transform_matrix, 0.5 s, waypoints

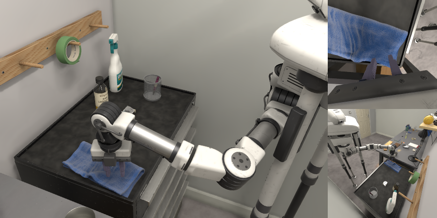R 416 558 59, 0 -6 -100, -60 -80 5, 34. Camera -157 828 754, 64 -50 -58, -59 -81 5
matrix: 0.798 -0.603 0.001 0.416 -0.601 -0.797 -0.061 0.558 0.037 0.048 -0.998 0.059; gripper: 0.034

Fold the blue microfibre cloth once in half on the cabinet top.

matrix: 0.483 -0.876 0.007 0.384 -0.876 -0.483 -0.009 0.537 0.011 -0.002 -1.000 0.059
